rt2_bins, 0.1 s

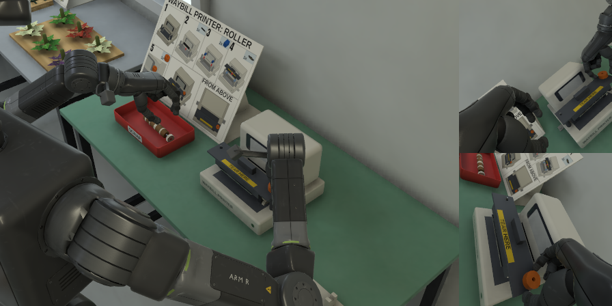R 514 -185 123, -1 -1 -100, 85 52 -1, 21, tips 14 22 124, 16 72 126, 6 43 73, -10 39 64, -22 39 59. L 462 87 242, 25 -24 -94, -83 44 -34, 30, tips 14 -24 124, 24 -69 125, 6 -69 125, -10 -40 66, -22 -39 60. Base. Camera -304 -647 1052, 61 44 -66, 58 -81 -1

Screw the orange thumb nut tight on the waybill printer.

0 128 128 128 128 128 169 201 128 128 128 128 128 128 128 128 128 128 128 129 128 128 128 128 128 128 128 128 128 176 128 128 128 128 128 128 128 128 128 128 128 128 128 128 128 128 128 128
